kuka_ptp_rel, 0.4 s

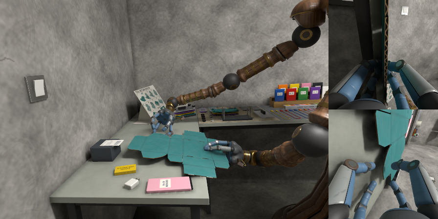R joints 25 56 -50 30 106 -72 -63, 909 -174 847, 24 86 -45, 63 22 75, 70, tips 0 -45 179, 44 0 179, 0 45 179, -44 0 179. L joints 27 39 -127 82 -66 -96 -16, 640 -2 796, 98 3 21, -18 70 69, 2, tips 0 10 179, 11 -1 178, 1 -12 178, -11 0 178. Torso joints 356. Base. Camera 701 992 1236, 14 -97 -21, -99 -13 -8

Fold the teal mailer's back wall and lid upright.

R: PTP_REL {A1 0.08, A2 -0.33, A3 -0.06, A4 0.96, A5 -0.31, A6 0.37, A7 0.66}
R: GRIP(69.7)
L: GRIP(0.0)
